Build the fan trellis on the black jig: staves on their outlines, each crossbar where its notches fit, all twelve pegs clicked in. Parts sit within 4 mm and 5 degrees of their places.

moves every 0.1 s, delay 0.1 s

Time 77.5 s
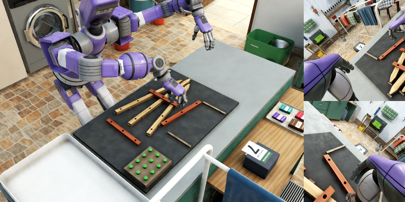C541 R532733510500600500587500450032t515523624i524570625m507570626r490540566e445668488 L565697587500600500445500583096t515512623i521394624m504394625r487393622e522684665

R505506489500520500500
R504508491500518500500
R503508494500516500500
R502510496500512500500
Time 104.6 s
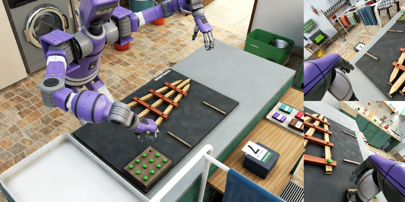C541 R497733450501600502593499536022t515528624i524566625m506565625r490540566e409684468 L565697588500600500445500583096t515512623i521394624m504394625r487393622e522684665

R496506476499503501500
R497511481
R498514489
R499515495499501500500
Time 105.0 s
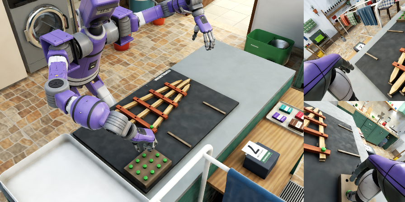C541 R496736440500600501594500533022t515528624i524566625m506565625r490540566e413686469 L565697587500600500445500583096t515512623i521394624m504394625r487393622e522684665

R500514499
R500510500
R500505500
hold
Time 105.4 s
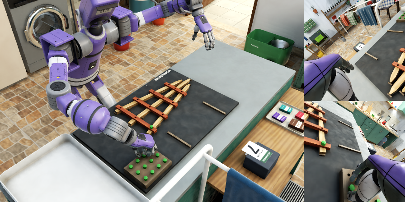C541 R496741440500600500595500532022t515528624i524566625m506565625r490540566e413689469 L565697587500600500445500583096t515512623i521394624m504394625r487393622e522684665

hold
Rt500503500i500497500m500498500
Rt500505500i500495500m500495500
Ri500495500
Rt500504500i500495500m500495500
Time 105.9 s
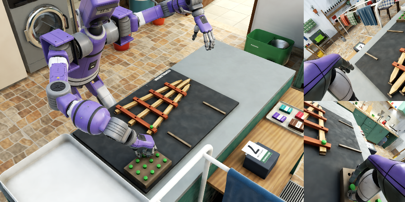C541 R496741440500600500595500532014t515532624i524561625m506561625r490540566e413689469 L565697587500600500445500583096t515512623i521394624m504394625r487393622e522684665

Rt500504500i500495500m500495500
Rt500504500i500495500m500495500
Rt500499500i500494500m500498500
Rt500505499i499497499m500498499
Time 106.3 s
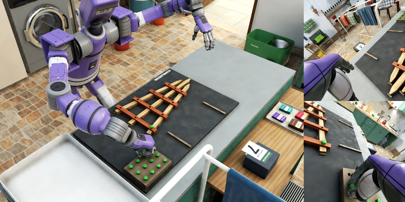C541 R496741440500600500595500532009t515533625i525557626m506557626r490540566e413689469 L565697587500600500445500583096t515512623i521394624m504394625r487393622e522684665

R500501500t501513495i498495497m500495497r500501498
Rt502520493i498494497m500493496r500500497
R500499500t502515495i499495498m500495497r500500497
R500491500i498492498m500494498r500500497
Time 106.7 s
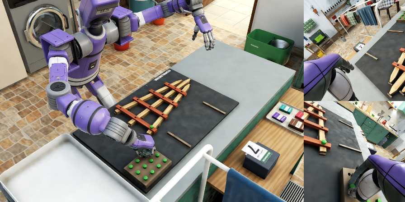C541 R496741440500600500595500532006t515536624i524557626m506557625r490540563e413689469 L565697587500600500445500583096t515512623i521394624m504394625r487393622e522684665

R500482501i498492497m500493497r500500497
R499475505
R498473511t502514496i498491497r500501497e490483499
R495480525501500499500t502515495
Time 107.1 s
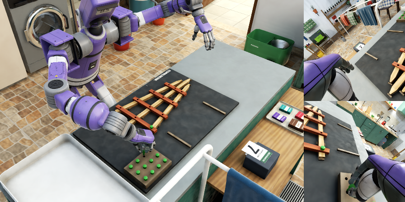C541 R495732442500600500595500532006t515535624i524557626m507557625r490541560e410684469 L565697587500600500445500583096t515512623i521394624m504394625r487393622e522684665

R492491539m499492497r500501497
R490498550501500499500t502517494i498491496m499492496r500501498
R490499552501500499500t502519493i498490496m499491496r500501498
R490500551r500501499e475494500
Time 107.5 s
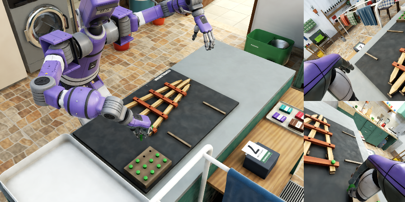C541 R491730461502600500595498532006t515536624i524557625m506557625r490542557e397681467 L565697587500600500445500583096t515512623i521394624m504394625r487393622e522684665

R491500548502500499500e481494502
R492500545e484493502
R492500541
R492500538501499499500
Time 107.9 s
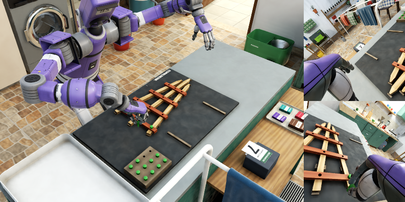C541 R487730480503600501595497531006t515536624i524557625m506557625r490543556e390678468 L565697587500600500445500583096t515512623i521394624m504394625r487393622e522684665

R493500534
R494501530
R495502527501500500500
R496506522
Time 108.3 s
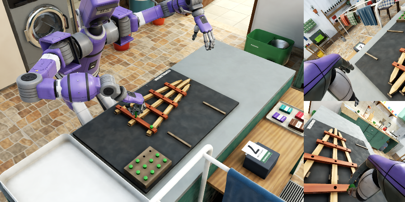C541 R484730493504600502595496532006t515536624i524557625m506557625r490543556e388678468 L565697587500600500445500583096t515512623i521394624m504394625r487393622e522684665

R497509516501500500500
R498512509
R499512504
R500508502
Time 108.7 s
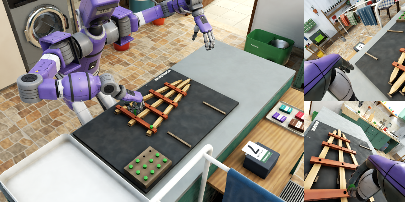C541 R483734498504600503595496532006t515536624i524557625m506557625r490543556e388679468 L565697587500600500445500583096t515512623i521394624m504394625r487393622e522684665

hold
R500500500
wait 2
R500502500501500499500
R499505500e499499501
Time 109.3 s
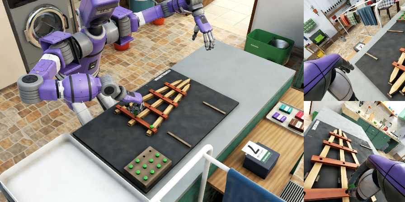C541 R483735498504600503595496532006t515536624i524557625m506557625r490543556e388680468 L565697587500600500445500583096t515512623i521394624m504394625r487393622e522684665

R499506499
R500506500
R500507500
R500508500
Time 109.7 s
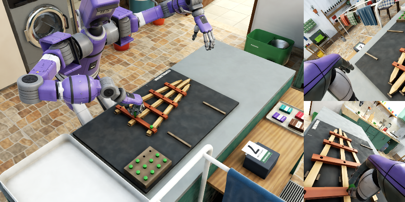C541 R483738498504600504595495532006t515536624i524557626m506557625r490543556e388680468 L565697587500600500445500583096t515512623i521394624m504394625r487393622e522685665

R500509500
R500512500
R500512500
R499512500
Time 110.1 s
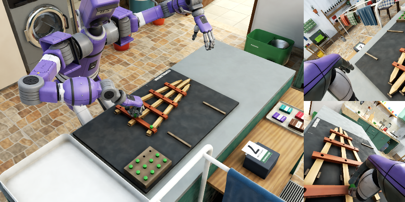C541 R483741498505600504595494532005t515536624i524557625m506557625r490543556e388681468 L565697587500600500445500583096t515512623i521394624m504394625r487393622e522685665

R499512500
hold
hold
R499503500t502514495i499493497m500493497
R499501500t501505499i499497499m500498499
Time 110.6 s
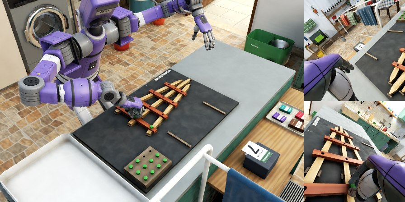C541 R483742498505600504595494532005t515536624i524557625m506557625r490543556e388682468 L565697588500600500445500583096t515512623i521394624m504394625r487393622e522685665

R500500501t500499500i500501500m500500499
Rt500499500m500501500
R500499500t500498500i500502500m500502500
R500498500t500498500i500502500m500502500
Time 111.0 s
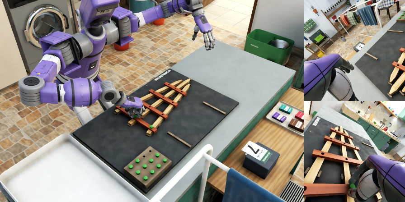C541 R483742498504600504595495532009t515534624i524558626m506558625r490543556e388682468 L565697587500600500445500583096t515512623i521394624m504394625r487393622e522685665

R500491500t500494500i500507500m500506500r500499501
R500484498t500495500m500506500r500499505
R500481491t500497500r500498506
R501482481499501500500r500498506
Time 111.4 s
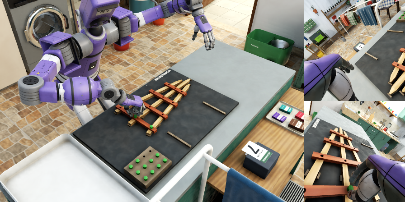C541 R483737497504600504595495532021t515529624i524565626m506564625r490542559e387680468 L565697587500600500445500583096t515512623i521394624m504394625r487393622e522685665

R503488468499502501500r500499505
R504495458499503501500e501499500
R504500450500503501500r500500502e503500500
R504501445499503501500r500500501
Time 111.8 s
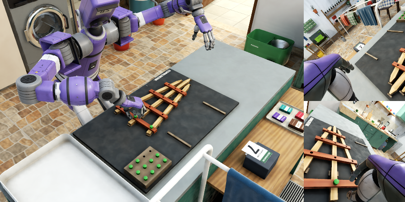C541 R485733483504600503596496529022t515529624i524566626m506565625r490540565e387680468 L565697587500600500445500583096t515512623i521394624m504394625r487393622e522684665

R504501447499503501500
R504499449499503501500
R504500452499503501500
R504500455499503501500
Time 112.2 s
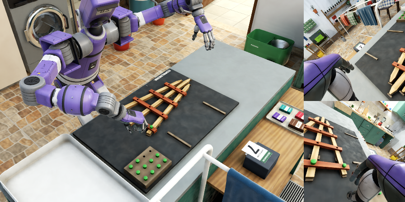C541 R487733460502600502597497525022t515529624i524566626m506565625r490540566e392682467 L565697587500600500445500583096t515512623i521394624m504394625r487393622e522685665

R503500459499502501500
R503501462498502501500e519500500
R503500466498502501500e519498501
R503501469499502501500
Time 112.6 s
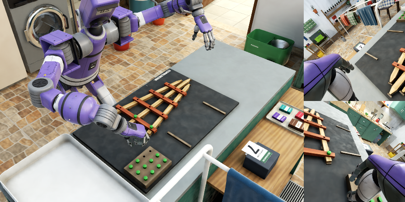C541 R488733443501600501598499522022t515529624i524566626m506565625r490540566e401683467 L565697587500600500445500583096t515512623i521394624m504394625r487393622e522684665

R502506475
R501511481499502500500
R501514488
R500515495
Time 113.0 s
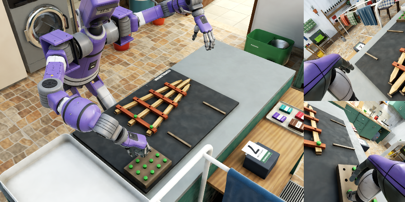C541 R489736433500600501598499520022t515529624i524566626m506565625r490540566e407686468 L565697587500600500445500583096t515512623i521394624m504394625r487393622e522684665

R501513499
R500510500
R500506500
hold
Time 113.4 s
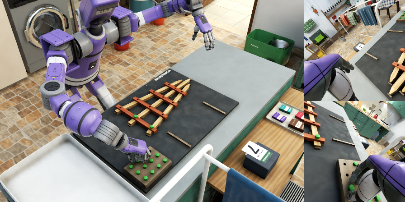C541 R489741433500600500598500520022t515529624i524566626m506565625r490540566e407688468 L565697587500600500445500583096t515512623i521394624m504394625r487393622e522684665

hold
Rt500502500i499496500m500498500
Rt500505500i499494500m500495500
Ri500494500
Rt500504500i500494500m500495500
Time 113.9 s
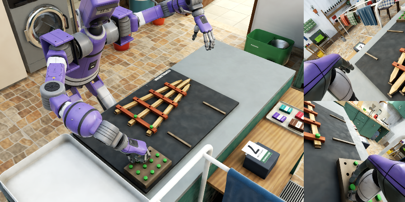C541 R489741433500600500598500519015t515531624i523561626m506562625r490540566e407688468 L565697587500600500445500583096t515512623i521394624m504394625r487393622e522684665

Rt500504500i500494500m500495500
Rt500504500i500493499m500495500
Rt500499500i500498499m500495500
Rt501505499i499496499m500498499
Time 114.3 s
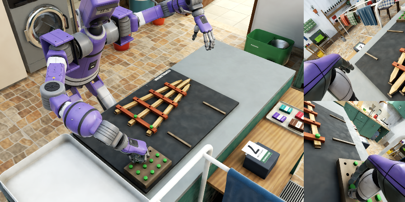C541 R490741433501600500598499519008t515533625i524556626m506557626r490540566e407688468 L565697587500600500445500583096t515512623i521394624m504394625r487393622e522684665

Rt502514495i498494497m500496497r500500498
Rt502520493i498491497m499494496r500500497
R500499500t502516495i498493497m500495497
R500492500i498492497m500494497r500500497
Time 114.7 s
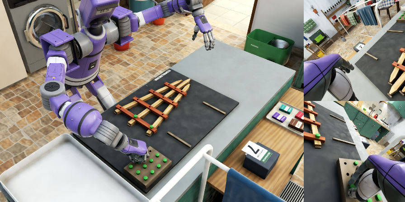C541 R489741433500600500598500519006t515535624i524556626m506557625r490540563e407688468 L565697587500600500445500583096t515512623i521394624m504394625r487393622e522684665

R500484500r500500497
R499476503500498500500m499493497
R498474507500496500500t502515495i498491497r500501497
R495479520500494500500e486486499
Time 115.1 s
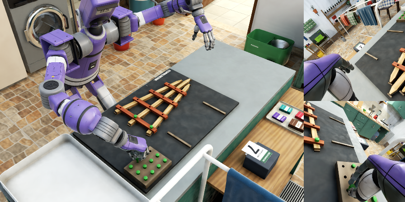C541 R489734433501600500598499521006t515535624i524556626m506557625r490540560e406684468 L565697587500600500445500583096t515512623i521394624m504394625r487393622e522684665

R490489534501492500500t502516495r500501497
R486496544501490500500t502517494m500493497
R485499550501489499500t502519493i498489496m500492496r500501498
R486500552501489499500m500491496
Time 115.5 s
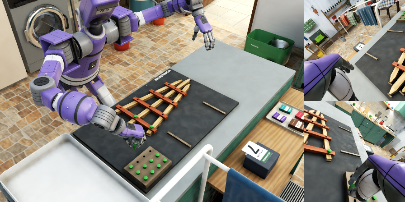C541 R485730448501600500594499533006t515535624i524556626m506557625r490541557e394682467 L565697587500600500445500583096t515512623i521394624m504394625r487393622e522684665

R485500553501489500500r500501499e474499502
R485500553502489500500r500501499e478496502
R485500552502489500500
R486500549502489500500
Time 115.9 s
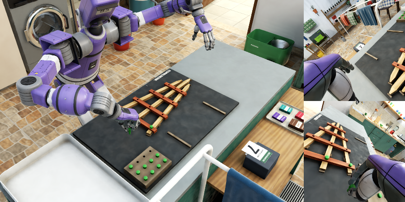C541 R478730470502600501588498547006t515536624i524555626m506557625r490543556e384681468 L565697588500600500445500583096t515512623i521394624m504394625r487393622e522684665

R486500548502489499500
R487500545501490499500
R489500541501491500500
R489501539501492500500
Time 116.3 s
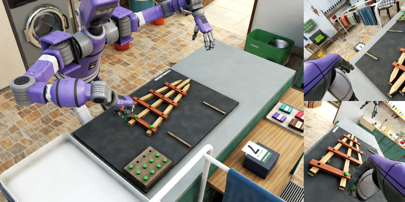C541 R472729489502600502580497560006t515536624i524555626m506557625r490543555e380682469 L565697587500600500445500583096t515512623i521394624m504394625r487393622e522684665

R490501537502492500500e497498500
R490500533501492500500e499497501
R492500529501494500500e500498500
R493501526501495500500e500500501
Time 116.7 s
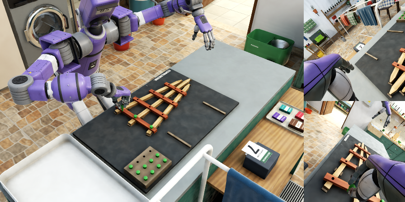C541 R467730504502600503573496569006t515536624i524555626m506557625r490543555e379682469 L565697587500600500445500583096t515512623i521394624m504394625r487393622e522684665

R493502523501495500500e501500500
R495507519501495500500e502501499
R496511513501496500500
R498512507501497500500
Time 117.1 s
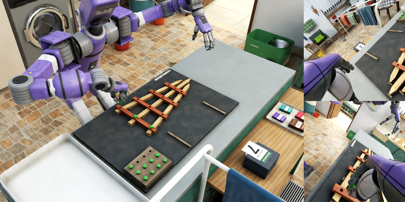C541 R465732513502600504568496573006t515536624i524555626m506557625r490543555e379682469 L565697588500600500445500583096t515512623i521394624m504394625r487393622e522684665

R499511503
R500507501500499500500
hold
hold
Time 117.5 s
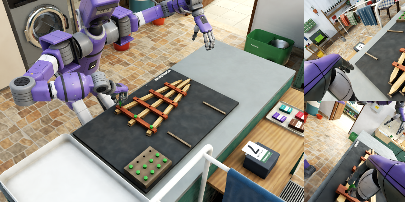C541 R464735515502600505566495575006t515536624i524555626m506557625r490543555e380683469 L565697587500600500445500583096t515512623i521394624m504394625r487393622e522684665

R500500500
hold
R500502500t504519493
R500504501
R501506501
R501507500
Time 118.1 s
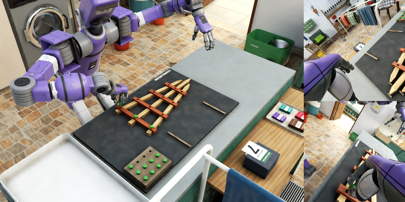C541 R464736515502600505566495575006t515535624i524555626m506557625r490543555e380684469 L565697587500600500445500583096t515512623i521394624m504394625r487393622e522684665

R500508500
R500508500
R500509500
R500511500
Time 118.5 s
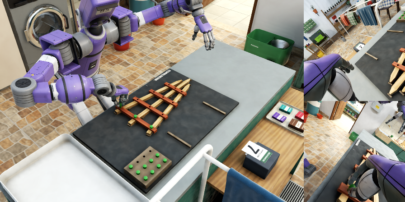C541 R464739515502600505566495575005t515536624i524555626m506557625r490543555e380685469 L565697587500600500445500583096t515512623i521394624m504394625r487393622e522684665

R500511500
R499513500
R499511500501500501500
Rt502519493m499492496
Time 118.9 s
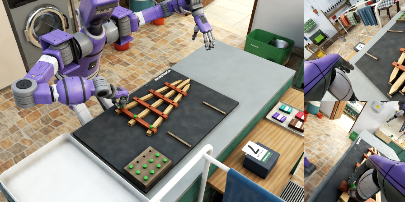C541 R464742515502600505566495575005t515535624i524555626m506556625r490543555e381686469 L565697588500600500445500583096t515512623i521394624m504394625r487393622e522684665

hold
R499507500
Rt501515495i498492497m500494497
R500504500t501505498i499497499m500498499
R500501500t500499500i500501500m500501500
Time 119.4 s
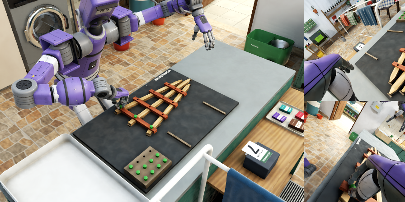C541 R464742515502600506566495575006t515535624i524555626m506557625r490543555e381686469 L565697588500600500445500583096t515512623i521394624m504394625r487393622e522684665

R500500500t500499500i500502500m500501500
R500499500t500499500i500502500m500502500
Rt500498500i500502500m500502500
R500497500t500495500i500507500m500506500r500499502
R500492500t500494500i500508499m500507500r500499505
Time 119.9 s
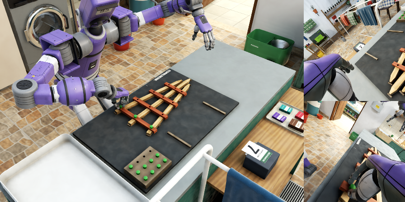C541 R464742515501600506566495575012t515532624i524558626m506559625r490543555e381686469 L565697587500600500445500583096t515512623i521394624m504394625r487393622e522684665

R500486498t500497500m500505500r500497506
R501481493499503500500r500498506
R502481486499506500500r500499505e495491502
R505487474500508500500r500500504e494494502
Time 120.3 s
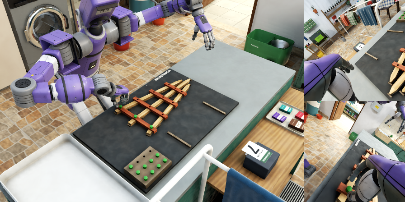C541 R465735513501600505568495573022t515528624i524566625m506565625r490540562e379683469 L565697587500600500445500583096t515512623i521394624m504394625r487393622e522684665

R507495463500509500500e494497501
R508500455499510501500
R509500450499512501500r500500501
R510500448499513500500
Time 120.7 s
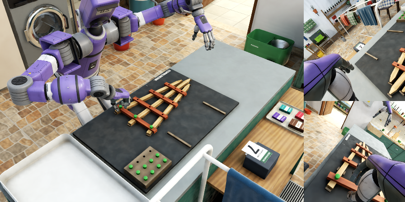C541 R468733497501600504578496563022t515528624i524566625m506565625r490540566e377683469 L565697587500600500445500583096t515512623i521394624m504394625r487393622e522685665

R510500448499512500500
R510501447499512501500
R511500448498513501500e509498498
R510500448498513500500e513496497
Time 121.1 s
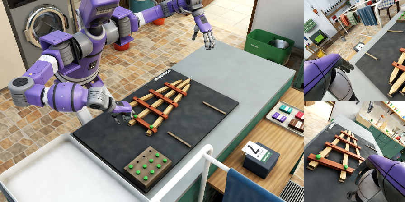C541 R473733475501600504588497548022t515528624i524566625m506565625r490540566e380684469 L565697587500600500445500583096t515512623i521394624m504394625r487393622e522684665

R510500450498512500500
R509501452499512501500
R509500454499511501500
R509500457499510500500
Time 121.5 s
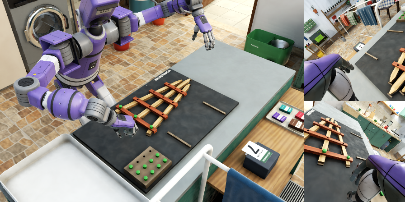C541 R477733454501600502595499531022t515528624i524566625m506565625r490540566e387683468 L565697587500600500445500583096t515512623i521394624m504394625r487393622e522684665

R508500461498509500500
R507500465498509500500e519497498
R507500468499508500500
R506500471499507500500
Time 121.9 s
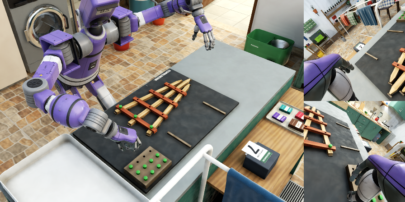C541 R481733437501600501598499518022t515528624i524566625m506565625r490540566e396683467 L565697587500600500445500583096t515512623i521394624m504394625r487393622e522684665

R505503474499507501500
R504507478499506501500
R503512484499505500500
R502514491499504500500
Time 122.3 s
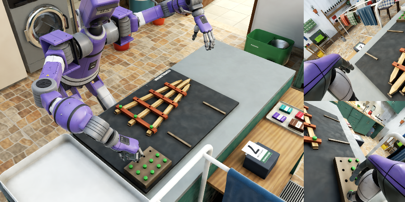C541 R483735427500600501600500510022t515528624i524566625m506565625r490540566e402685467 L565697587500600500445500583096t515512623i521394624m504394625r487393622e522684665

R501515497
R500513499
R500509500
R500505500
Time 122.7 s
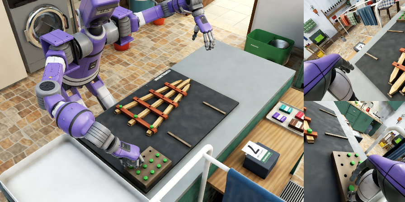C541 R483741425500600500600500507022t515528624i524566625m506565625r490540566e403688467 L565697587500600500445500583096t515512623i521394624m504394625r487393622e522684665

hold
hold
Rt500503500i499499500m501498500
Rt500505500i499497500m501496500
hold
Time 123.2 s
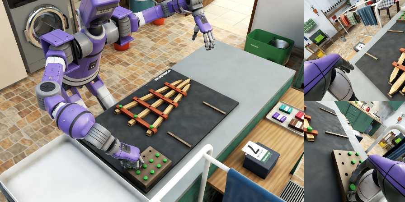C541 R483741426500600500600500507019t515530624i524565625m506563625r490540566e403688467 L565697587500600500445500583096t515512623i521394624m504394625r487393622e522684665

Rt500504500i500497500m500496500
Rt500504500i500497500m500496500
Rt500504500i500497500m500496500
Rt500504500i500497500m500496500
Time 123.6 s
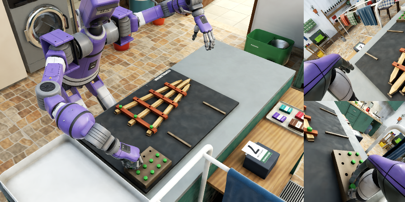C541 R483741426500600500600500507011t515534625i523561625m507559625r490540566e403688467 L565697587500600500445500583096t515512623i521394624m504394625r487393622e522684665

Rt500499500i500497501m500501500
Ri500497501
Ri500495500
Rt500505499i500498499m500498500
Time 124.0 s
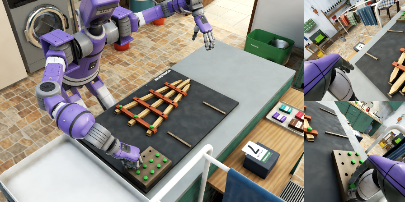C541 R483741426500600500600500507011t515533625i524558626m507560625r490540566e403688467 L565697587500600500445500583096t515512623i521394624m504394625r487393622e522684665

Rt501512497i499496498m499495498r500500498
R500499500r500500497
R500492500t501511497i499495498m499495498
R500483501t501512496i499493498m500495498r500500497
